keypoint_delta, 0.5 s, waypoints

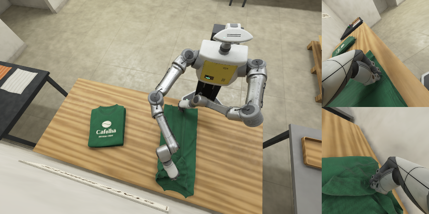R 24 1172 92, 3 100 -6, 44 -7 -89, 0, tips 17 42 134, 26 53 135, 4 52 135, -11 51 132. L 114 1190 591, 0 100 0, 96 0 -27, 0, tips 18 -45 134, 27 -55 136, 6 -52 134, -11 -51 132. Base. Camera 1220, -5 89 46, 100 6 0

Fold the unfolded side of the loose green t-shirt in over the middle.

R495508502t505542477i492476487m502488493r500500500 L499504500500499500500499500t506459476i491526486m499511494r500500500 B500500500
